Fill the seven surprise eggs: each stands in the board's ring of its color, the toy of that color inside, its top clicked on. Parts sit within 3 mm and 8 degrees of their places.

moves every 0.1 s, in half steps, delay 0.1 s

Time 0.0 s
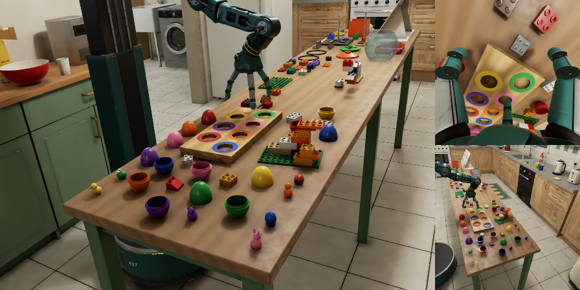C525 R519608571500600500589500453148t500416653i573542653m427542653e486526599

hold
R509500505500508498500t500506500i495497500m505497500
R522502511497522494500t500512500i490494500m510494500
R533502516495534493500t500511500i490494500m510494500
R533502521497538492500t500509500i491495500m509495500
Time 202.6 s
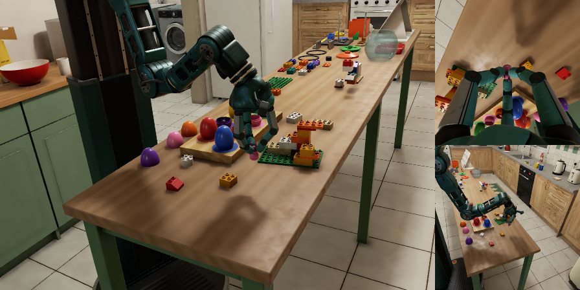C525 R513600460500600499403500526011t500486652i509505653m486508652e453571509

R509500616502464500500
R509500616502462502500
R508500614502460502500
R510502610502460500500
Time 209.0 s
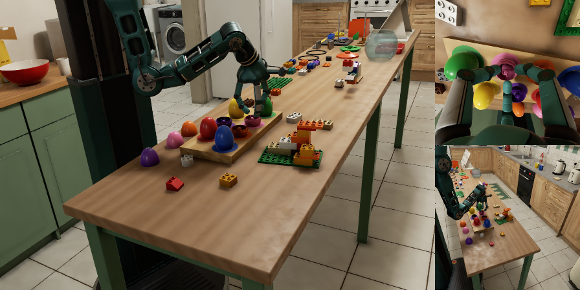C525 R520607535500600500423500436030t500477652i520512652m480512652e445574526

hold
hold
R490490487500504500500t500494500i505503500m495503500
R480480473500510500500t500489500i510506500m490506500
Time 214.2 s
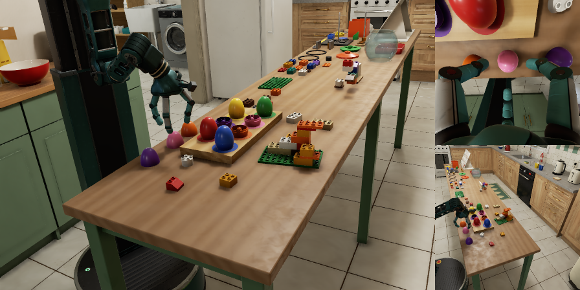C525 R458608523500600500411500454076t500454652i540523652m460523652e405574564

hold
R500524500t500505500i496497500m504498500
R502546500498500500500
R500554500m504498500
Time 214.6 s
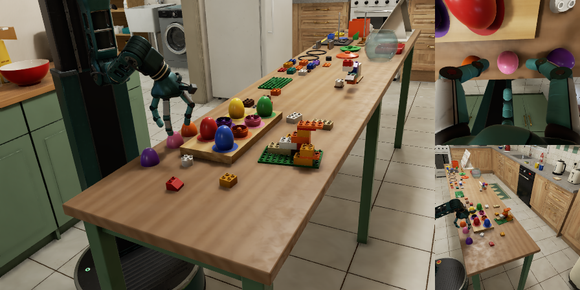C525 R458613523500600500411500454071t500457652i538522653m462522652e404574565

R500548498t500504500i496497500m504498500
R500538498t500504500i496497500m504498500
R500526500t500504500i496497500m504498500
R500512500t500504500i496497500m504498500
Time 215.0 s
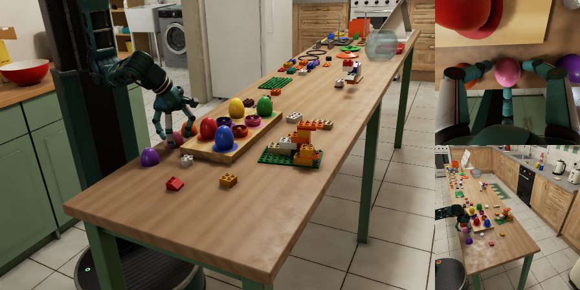C525 R458621523500600499411500454061t500461652i533519653m466519652e403574567

Rt500504500i495497500m504498500
Rt500504500m504498500
Rt500504500i496497500m504498500
Rt500504500i496497500m504498500
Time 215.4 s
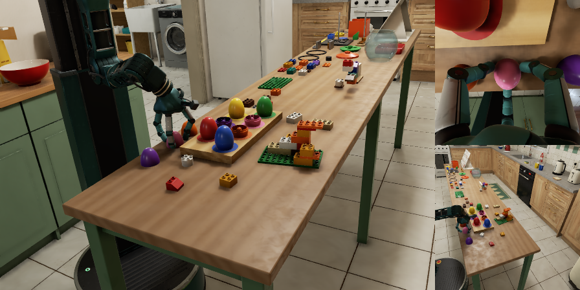C525 R458621523500600499411500454051t500466652i528516653m471517652e402574567

Rt500504500i495497500m504498500
Rt500499500i499500500m501499500
R500498500t500507498i490494496m509495497
R502482502t500515495i481489491m519489492
R506462501t500521492i474485486m526485487
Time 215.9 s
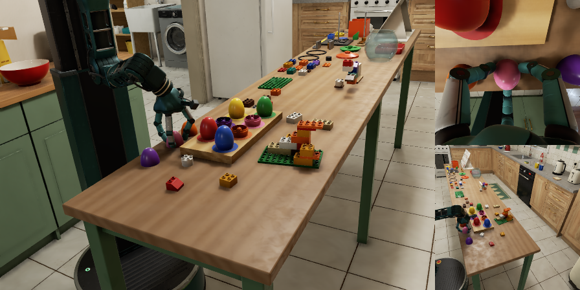C525 R458620523500600499411500454045t500469652i526515652m473515652e403574567

R512440502500498500500
R521424505
R533414507502500500500i476486488m524486488
R546412512502504500500
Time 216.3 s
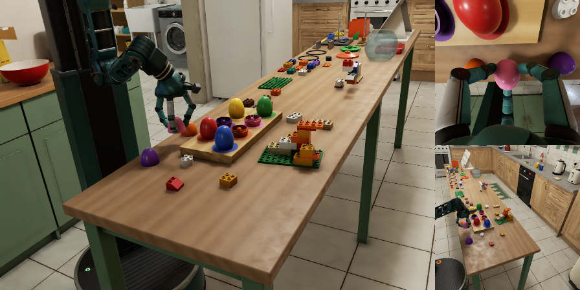C525 R461608524500600499412500453043t500470652i525514652m474515652e405574564

R565426515
R584444520500504500500
R596468522500504500500
R602486524500506500500
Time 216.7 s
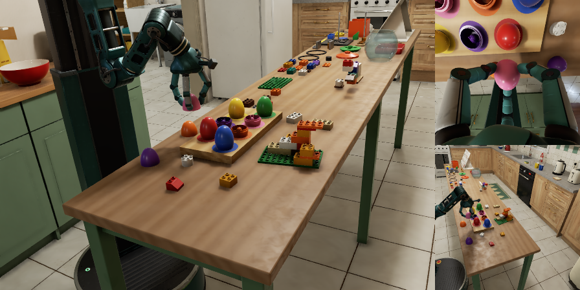C525 R478593528500600499410500456043t500470652i525514652m474515652e419573552

R604498523500508500500
R605504525500510498500
R602508524502510498500
R600512522502508498500
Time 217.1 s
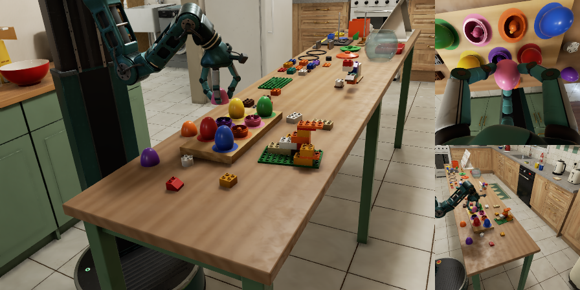C525 R500593533499600500408499462043t500470652i525514652m474515652e432570549

R590512519500506498500
R575512515500506498500
R556510512
R540508508
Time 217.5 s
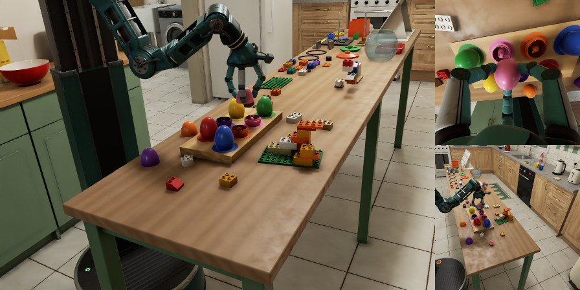C525 R516596537499600500406499466043t500470652i525514652m474515652e443566549

R521504505
hold
hold
hold
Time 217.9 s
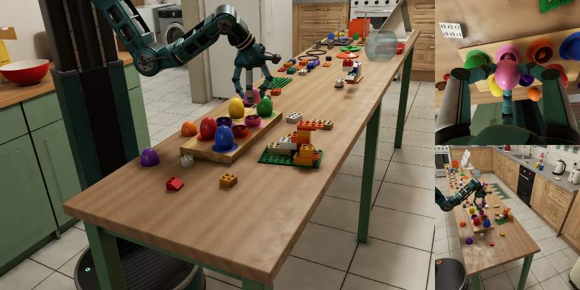C525 R519596538500600500406500465043t500470652i525514652m474515652e445565549

hold
R496522499497500492500
R493542497496500486500
R490554497495500482500
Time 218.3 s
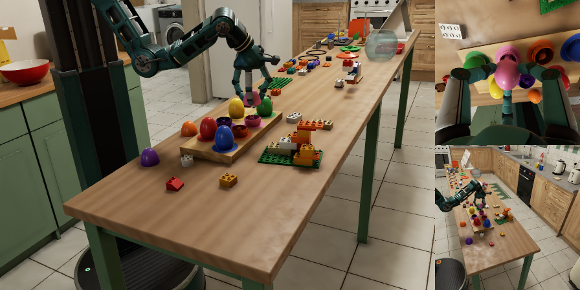C525 R518601537504600498406504465043t500470652i525514652m474515652e440567550

R490548499497500480500
R492536501498500486500i477486488m523485487
R498522500i477486488m523485487
R506512501i477485488m523485487
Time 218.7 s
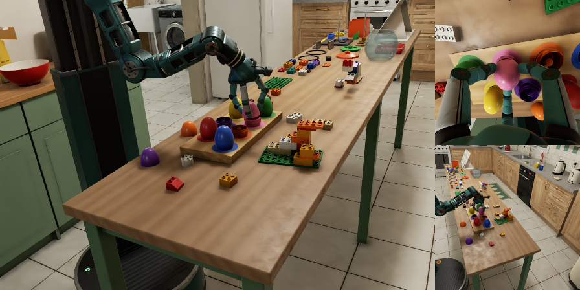C525 R517608537514599497407512465043t500470652i525514652m474515652e433570552

R512508498501500504500i477485488m523485488
R512506498502500516500i477485488m523485488
R508506499506500525500i477485488m523485488
R504510499505500521500i477485488m523485488
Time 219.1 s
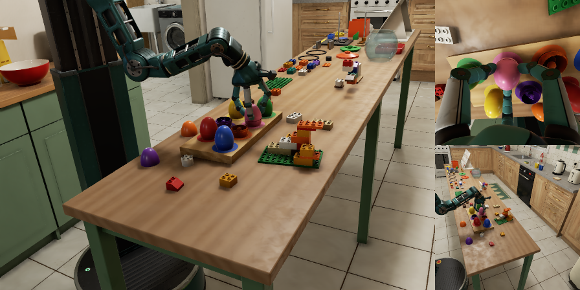C525 R519610537504600499406503465043t500469652i525515652m474515652e439568551

R500514500i477485488m523485488
R496520501i477485488m524485488
R496526501i477485488m524485488
R496528501i477485488m523485488
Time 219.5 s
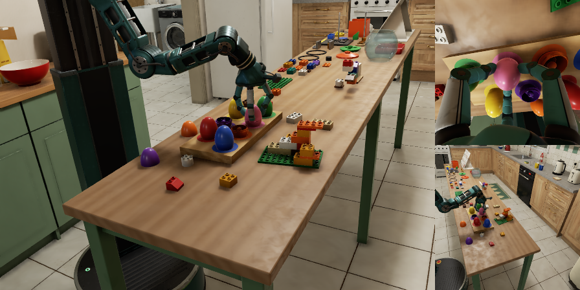C525 R519611537501600500406501466044t500470652i525515652m474515652e441567550

R496530501i475486487m524486488
hold
R496526501
R496516501
R496504501
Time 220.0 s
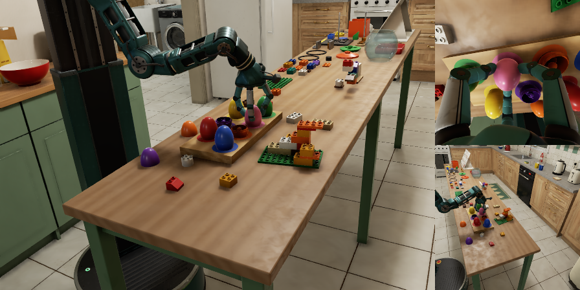C525 R519611537502600500406501466044t500469651i525515651m474515651e441567550

R496494501
R496484501
R498480500
R498484500
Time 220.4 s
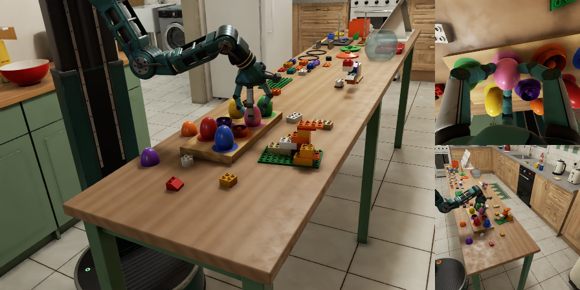C525 R519609537500600500406500465044t500469652i525515651m474515651e441567550

R500492500
hold
hold
R500500500
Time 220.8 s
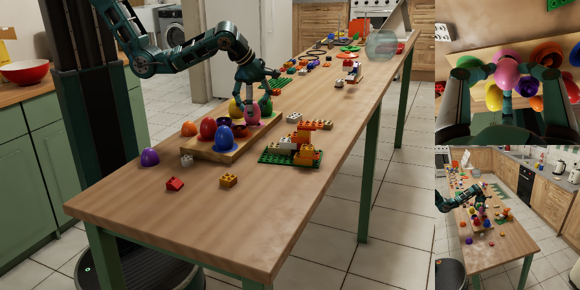C525 R519607537500600500406500465044t500469652i525515651m474515651e441567550

hold
R500504500
R502514500
R502520500
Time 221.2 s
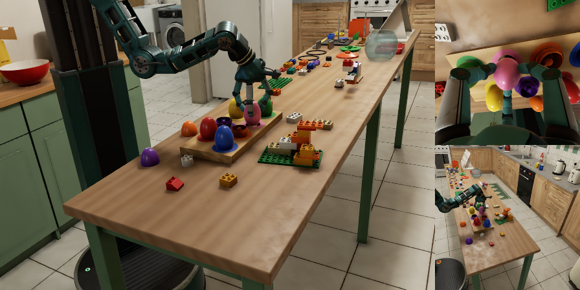C525 R519607537500600500406500466044t500469652i525515651m474515651e441567550

R502516500
R500510500
hold
hold
